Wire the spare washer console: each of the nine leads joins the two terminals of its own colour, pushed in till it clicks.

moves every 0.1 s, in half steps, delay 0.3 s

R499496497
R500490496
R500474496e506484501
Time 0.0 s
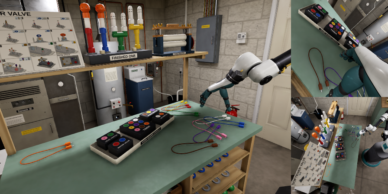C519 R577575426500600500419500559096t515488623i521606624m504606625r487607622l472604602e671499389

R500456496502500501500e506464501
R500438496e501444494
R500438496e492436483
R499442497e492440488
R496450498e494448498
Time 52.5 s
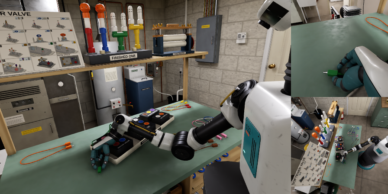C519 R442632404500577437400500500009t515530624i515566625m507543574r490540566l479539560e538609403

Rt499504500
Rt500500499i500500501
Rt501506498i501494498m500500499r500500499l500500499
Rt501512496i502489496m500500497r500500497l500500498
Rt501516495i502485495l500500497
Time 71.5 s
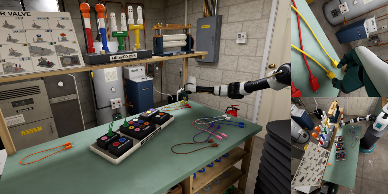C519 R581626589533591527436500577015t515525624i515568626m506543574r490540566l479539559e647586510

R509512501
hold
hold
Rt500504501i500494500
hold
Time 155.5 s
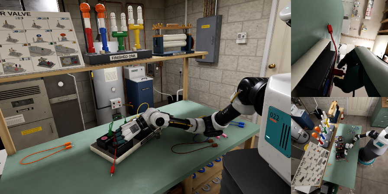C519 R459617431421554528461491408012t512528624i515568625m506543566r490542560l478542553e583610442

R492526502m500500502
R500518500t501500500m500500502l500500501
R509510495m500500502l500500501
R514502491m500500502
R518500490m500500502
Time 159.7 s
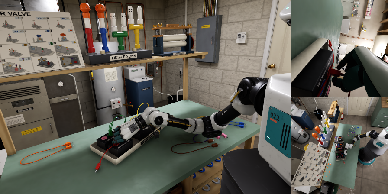C519 R458616431421554528461491408006t515531624i516561626m507543574r490540566l479539560e581610441

Rt501506498i501493498r500500499l500500499
Rt501513495i502487494m500500497r500500497l500500497
Rt502520493i503481491
Rm500500497r500500497l501501497
R501496497m500500497r500500497l501501498
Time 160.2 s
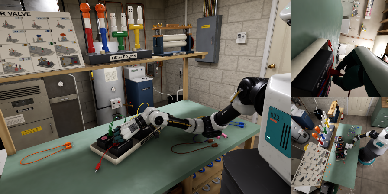C519 R458616430421554528461491408003t515532624i516557626m507543574r490540566l479539559e581610441

Rm500500497l501501498
Rm500500497r500500497l500500498
hold
Rm500500497r500501497l500500498
R501492497
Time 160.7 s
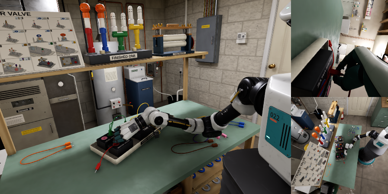C519 R458616431421554528461491408002t515533624i516556625m507544568r490540561l479540555e581610441

R503486495
R502480493m500501497r500501498l500501498
R502476493
R503474495
R504482499r500501499
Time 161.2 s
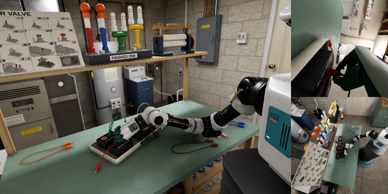C519 R458616430421554528461491408002t516533624i516556625m507544565r490541558l479540552e581610441

R501490502
R501492502
hold
hold
hold
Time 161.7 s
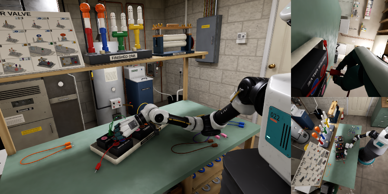C519 R458612430421554528461491408002t515533624i516556625m507545563r490542556l478541551e580609442

hold
R499502498501500497500
R499508498
R508506493
R521502487
R530498482
R532496481
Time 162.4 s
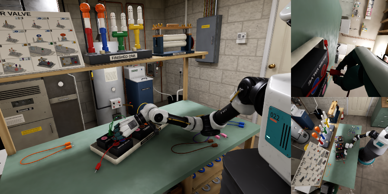C519 R458612431421555528461492408002t515533624i516556625m507545563r490542556l478541551e579609442

R530494482
R523492486
R501488497
R478484509
R464484518
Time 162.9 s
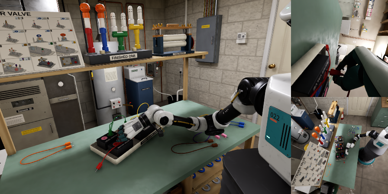C519 R464613427421555529461492408002t515533624i516556625m507545563r490542556l478541551e585609443

R464488518
R476492510
R490494503
hold
hold
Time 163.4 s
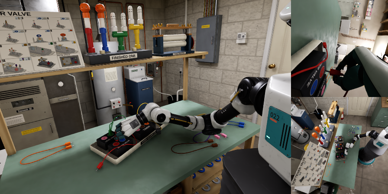C519 R459611430421555528461492408002t515533624i516556625m507545563r490542556l478541551e581608443

Rt503519493r499501500
R501498497
R501504497501500502500
R503510497501500504500
R504514499
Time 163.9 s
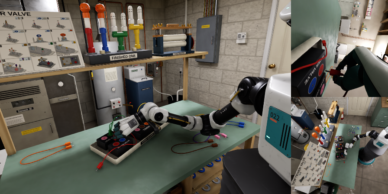C519 R458610430421555528461492408002t515533624i516556625m507545563r490542556l478541551e579608442

R502512499
R501508497
R501506497
R502506499
R503506501
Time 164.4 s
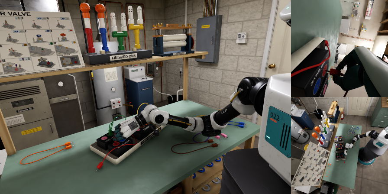C519 R458613431420553529461492408002t515533624i516556625m507545563r490543556l478541551e581609442

hold
hold
hold
Rt504527489i505473487
Rt505531485i506469483
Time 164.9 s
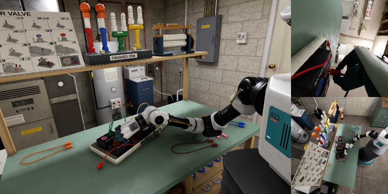C519 R458614431420553529461491408002t515534624i516557625m507545563r490543556l478541551e581610441

R500506500t506532485i507468483
R500508500i507467482
R501512502i507467482
R501514504500500500500
R501516504
R502518506
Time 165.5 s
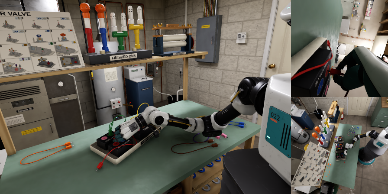C519 R458615431420553529461491408001t515535623i516557625m507545563r490543556l478541551e581610441

R502520506
R502522508
R501526508
R501528508
Rt505530486
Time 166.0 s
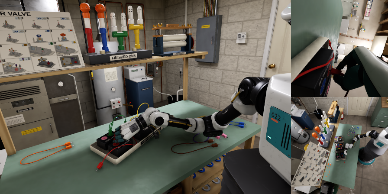C519 R458616431419552528462490408001t515535623i516557626m507545563r490543556l478541551e582610441

hold
R500524506
hold
hold
R499512504t504515495i503480493
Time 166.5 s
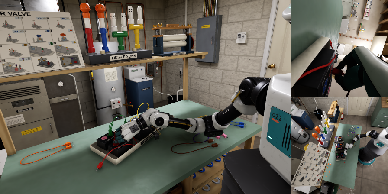C519 R458617432419551528462490408000t511537622i516559626m507545563r490543556l478541551e582610442

R500504500t501500500i500499500
R500498500t501497500i500502500
R499494498t501495500i500503499
Rt500495500i500502499
R503490495t500498500
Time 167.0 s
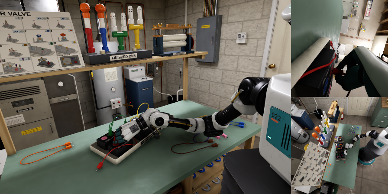C519 R459617432420552528461490408001t510537622i515562627m507545563r490543556l478541551e582610442

R502482493
R501472491t501500501i499501500m500500502r500499502l500499502
R500470494t503498502i500501500m500499507r500500504l501498505
R501476496i500500499m499500505r500499504l501498504
Rm499500503r501497504l500500502
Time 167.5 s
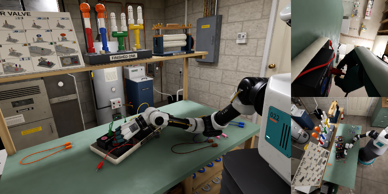C519 R458616431420553529461491408007t511532622i515564626m507545563r490543556l478541551e582610442

Rt501499500i500499500m500500502r500498504l500500502
R501496497m500500502r500499505
Rm500500502
Rt501500500m500500502l501500502
Rt501504501i501494500m500499504r500500501l501500503
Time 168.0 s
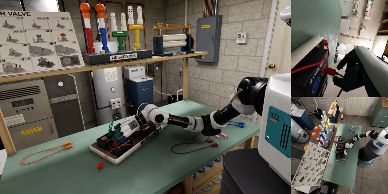C519 R458612431420553529461491408009t514530624i515565626m507544569r490540564l478539556e581609442

hold
Rt500505500i500493500
Rt500506500i500494500
Rt500501500i501494500
Rt501502499i501494499
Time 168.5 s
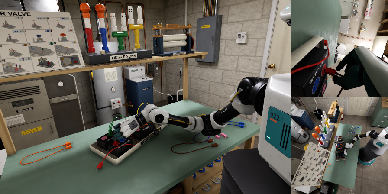C519 R458612431420553529461491408003t515533625i516559626m506543574r490540566l479539559e581609442

Rt501508497i501492497m500500499r500500499l500500499
Rt502514495i502488495m500500497r500500497l500500497
Rt502517494i503484493
Rt502518494i503483493m500500497r500500497l501500497
Rt502519493i503481492m500500497r500500497l501501498
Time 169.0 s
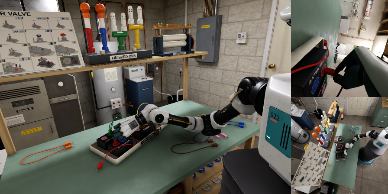C519 R458612431420553529461491408000t515536624i516554626m506543573r490540566l479539559e581609442

Rt502520493m500500497l501501498
Ri503480491m500500497r500500497l500500498
Rm500500497l500500498
Rm500500497r500501497l500500498
hold
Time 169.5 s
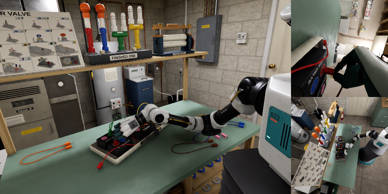C519 R458611431420553528461491408000t516538624i520554626m506543568r490540561l479540555e581609442

R501506502m500501498r500501498l500501498
R501510504
R502516506
R502520508m500501499r500501499l500501499
R502524508
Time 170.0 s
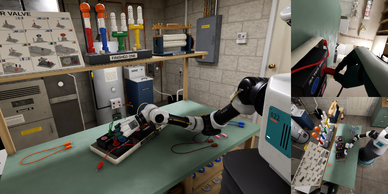C519 R458612431420552528461491408000t515539624i517554626m506544564r490541557l478541552e581608443

R501528508
R500530506r499502499
R500530506
R498526507
hold
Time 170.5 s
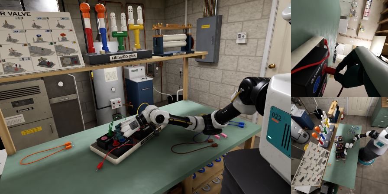C519 R458613431419551528462490408000t514540624i516555626m506545563r490542556l478542551e582608443

hold
R499514504
R501506502
R500498500
R501492497
R501492497
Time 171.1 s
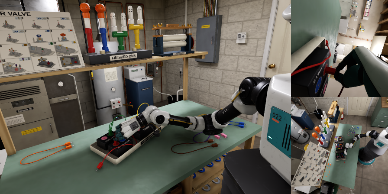C519 R459613431419552528462490408000t514540624i517556626m506545563r490543556l478542551e582608443

hold
R501494497
hold
hold
Rt501515494i502481492r500500501l500499501
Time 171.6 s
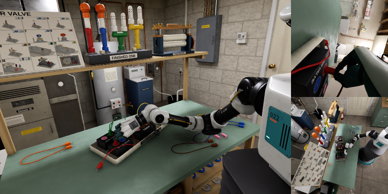C519 R459613431420553528461491408000t515540624i517555626m506545563r490543556l478542551e581608443

Rt500504498i500494497m500499504r500500503l501498503
Rt499491500i497508499m500499508r500499505l501498506
Rt498487500i495513499m500500508r500498505
Rt498486501i497514500m500500506l500499503
Rt500492500i499508500m500500502r500500502l500500502
Rt500497500m500500502r500500502l500500502
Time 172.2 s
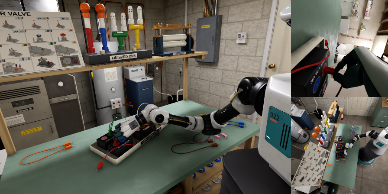C519 R458612431420553529461491408000t516537624i517556625m507544567r490543559l478540554e581608443

Rr500500502
Rm500500501r500500502l501500502
Ri500499500r500500502
hold
Rr500499501
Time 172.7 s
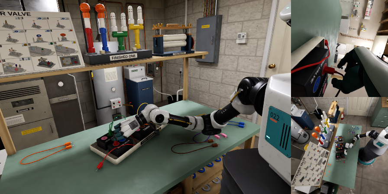C519 R459612431420553529461491408017t515525624i515569625m507544574r490541564l478540558e581608443

R507492496t500501500
R518486492r500499501
R534474487
R549462482
R550442478497504497500
R536422476491508492500
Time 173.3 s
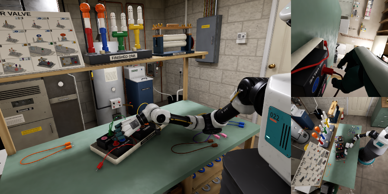C519 R461611431420553529461491408016t515525624i515568625m507544574r490540566l479539559e582608444

R512404477483516487500
R486390482477522482500
R469388483472528478500
R460392481469530476500
R456408481466534473500
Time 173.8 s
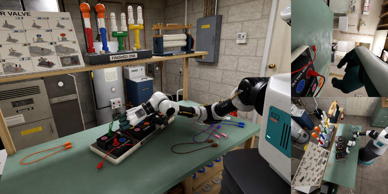C519 R469594426426560530454487412015t515526624i515568625m507544574r490540566l479540559e586599453

R454424481462536468500
R451448480457540466500
R449480479457542466500
R449518479457544464500
R450554483459544463500
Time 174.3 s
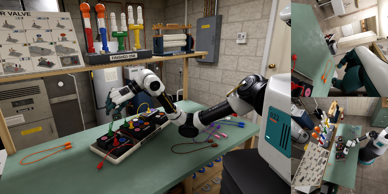C519 R458572422454585524425477437015t515526624i515568625m507544574r490540566l479540559e544598426

R453584486462540466500
R456608487464538472500
R460620488467534475500
R467624490472530478500
R474622490477524482500
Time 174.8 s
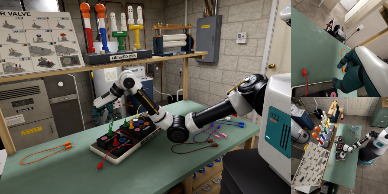C519 R447585417484599504405486471015t515526624i515568625m507544574r490540566l479540559e533594412

R480614492483518487500
R490596495489512491500
R496570495
R501544496
hold
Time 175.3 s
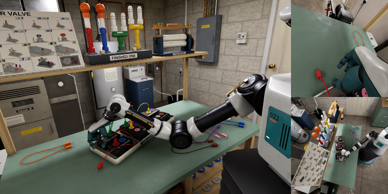C519 R440614414500599484400499494015t515526624i515568625m507544574r490540566l479540559e535598408

hold
R502496499
hold
hold
hold
hold
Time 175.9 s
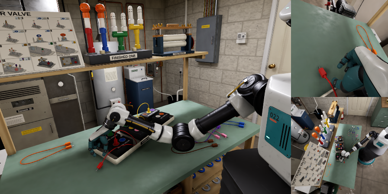C519 R440623414501598483400500495015t515526624i515568625m507544574r490540566l479540559e537601407

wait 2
R510488497500514500500
R515478493500532500500
R522470489500550500500
R523464488500558500500
R525464488500564500500
R523468488500562500500
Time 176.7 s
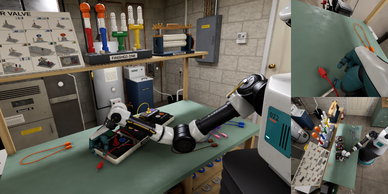C519 R442621413498598483400500509015t515526624i515568625m507544574r490540566l479540559e539604404

R519486487502552499500
R513508489502538499500
R508526493499522498500
R504532494500510500500
R501522497
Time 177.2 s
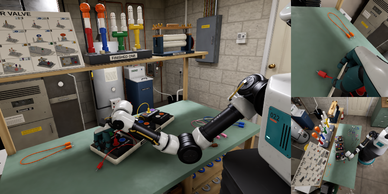C519 R446615411490598485414500552015t515526624i515568625m507544574r490540566l479540559e540607394

hold
hold
hold
R492508488500502500500
R482520478499506498500
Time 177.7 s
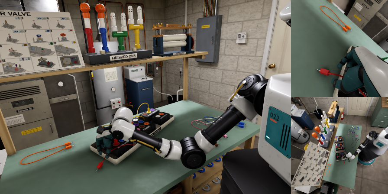C519 R447621411489598486420500560015t515526624i515568625m507544574r490540566l479540559e542609391

R478530471499506498500
R482532476500506500500
R491530484
R498522492
R501512497
R501502497
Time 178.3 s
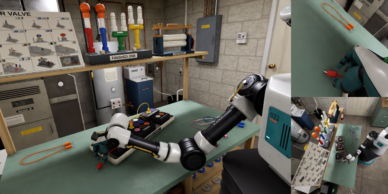C519 R442627406490599486423501563015t515526624i515568625m507544574r490540566l479540559e541608386

hold
hold
Rt500504500i500496500
hold
Rt500504500i500496500
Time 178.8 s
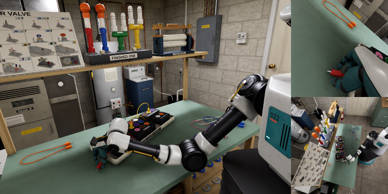C519 R442630406489598486423500564015t515526624i515568625m507544574r490540566l479540559e542608386

Rt500504500i500496500
Ri500496500
Rt500503500i500496500
Rt500504500i500496500
Ri501496500
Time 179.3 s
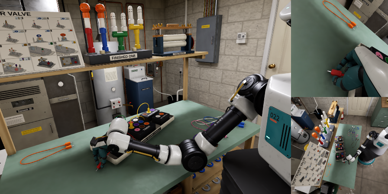C519 R442630406489598486423500564006t515532624i515562625m507544574r490540566l479540559e542608386

Rt500500499i500499500
Rt500502499i500497499m500499499r500500498l500500499
Rm500499497r500500497l500500498
Rt500504500i500496499l500500497
Rm500500497r500501498
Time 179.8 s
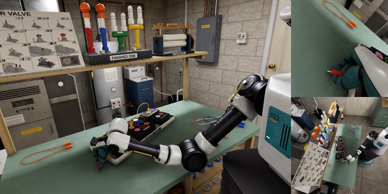C519 R442630406489598486423500564004t515533624i516560626m507544574r490540566l479540559e542608386

Rr500501498
hold
R502494499
R501480497
R499466492500498500500
R495460472494488502500
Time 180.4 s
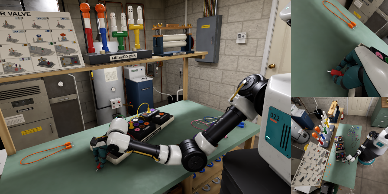C519 R442630406489598486423500564003t515533625i516559626m507544570r490541562l478540556e542608386

R490468451489476504500
R483486421483460506500
R475504399478448509500
R471514383474442511500
R470518381472440511500
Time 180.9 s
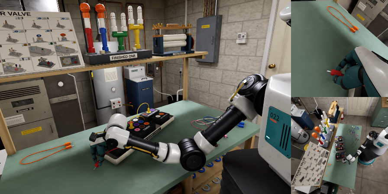C519 R441624401490598482418502558003t515533625i516559626m507544570r490541562l479540556e540607385

R471518392470444510500
R475522405465450509500
R483524436458466507500
R491526465453480505500
R497520490454492502500
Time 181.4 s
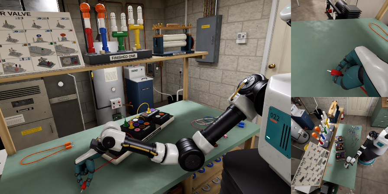C519 R434628374497591458401503514003t515533625i516559626m507544570r490541562l479540556e537604383

R500512500463498502500
R503506503477502499500
hold
hold
hold
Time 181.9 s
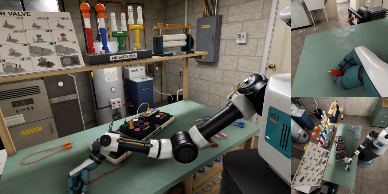C519 R431632364503571430400500496003t515533625i516559626m507544570r490541562l478540556e535601390

R502498499
hold
Rt501508498i501493498m500500499l500500499
Rt501513496i502488496m500500497r500501498l500501498
Rt501515495i502486495r500500497l501501498
Rt501515495i502486495m500500497r500500497l501501498
Rt501515495m500500497r500501497l500501498
Rm500500497r500501497l500501498
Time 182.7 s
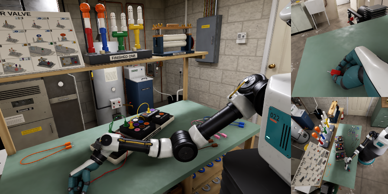C519 R431633364503568427400500497002t516534625i516558625m507544568r490542561l478540555e535601391

Rl500501498
Rm500501498r500501498
hold
R502494499
R502480499
R503460503503500501500
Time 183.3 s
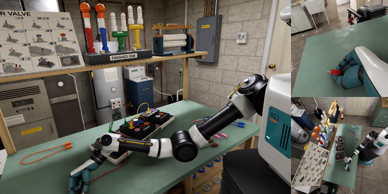C519 R432633364502568427400500497002t516535624i516558625m507544563r490543556l478542551e535601391

R509432516507500502500
R517414534515498501500
R524400560524498503500
R529396577530498503500
R533398590536498501500
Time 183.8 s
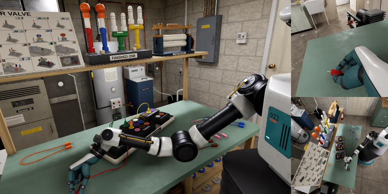C519 R433622368502572430400500497002t516535624i516558625m507545563r490543556l478542551e535602393

R537400593539498502500
R537404600540498502500
R540412603543496503500
R541420607545496502500
R542428608545496502500
